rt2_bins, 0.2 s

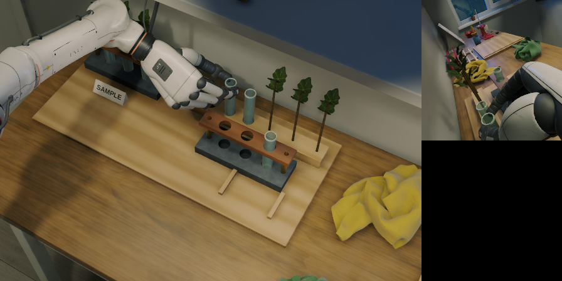R 718 -401 144, 47 -66 -59, -82 -57 -1, 6, tips 21 48 176, 22 90 177, 9 62 101, -14 57 90, -30 56 81. Camera -172 -603 1194, 56 15 -81, 26 -97 0

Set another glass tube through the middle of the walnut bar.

0 127 128 146 128 128 128 255 128 128 128 128 128 128 128 128 126 128 128 126 128 128 127
